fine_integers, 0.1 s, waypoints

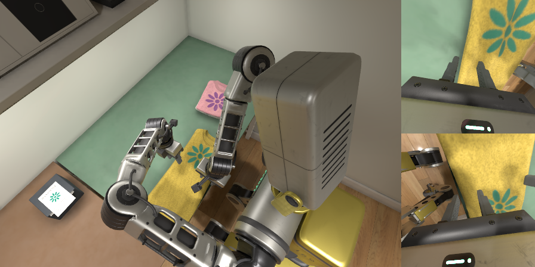R 272 17 827, 20 1 -98, 98 4 20, 39. L 433 23 826, -20 -1 -98, -98 -3 20, 41. Base. Camera 137 228 1595, 31 -41 -86, -81 -58 -2
27203,1662,82694,20764,21603,2134,3939,43301,2307,82572,21504,-20814,-2037,4059,0,0,0

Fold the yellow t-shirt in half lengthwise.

27203,1662,81894,20571,21989,2053,3939,43301,2307,81772,21301,-21017,-2049,4059,25,9,5
